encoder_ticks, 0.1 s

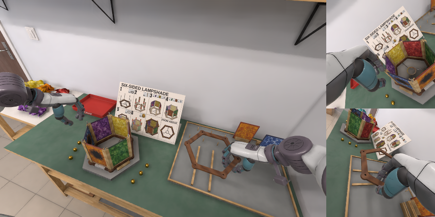R joints 46 90 -70 97 134 -34 -74, 487 -560 154, 5 6 -100, 68 73 8, 14, tips 21 40 153, 34 75 155, 8 75 154. L joints 32 47 -35 128 37 -75 29, 557 153 249, 6 -3 -100, -91 40 -7, 22, tips 22 -38 152, 33 -80 154, 9 -80 154. Torso joints 567. Base. Camera 105 -287 723, 78 7 -62, 12 -99 5
2569,3069,1250,3148,3573,1656,1208,14,21,40,153,34,75,155,8,75,154,2415,2584,1651,3505,2473,1198,2383,22,22,-38,152,33,-80,154,9,-80,154,567,0,0,2048

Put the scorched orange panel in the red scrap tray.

2536,3026,1238,3103,3604,1686,1144,0,24,67,144,32,62,150,8,62,148,2408,2525,1612,3555,2362,1109,2470,26,22,-34,154,33,-81,154,9,-81,154,567,0,0,2048
